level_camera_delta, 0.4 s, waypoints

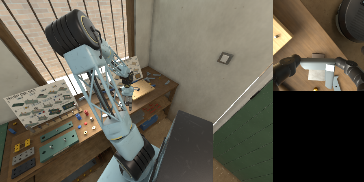R -72 711 653, 1 100 1, -11 1 -99, 71, tips 0 -50 176, 30 96 176, 0 45 178, -30 96 176. Base. Head -61 42. Camera 846, 0 67 74, 100 0 0

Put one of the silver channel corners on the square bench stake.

R477552481499503501485t500509499i500500500m500487498r500500500
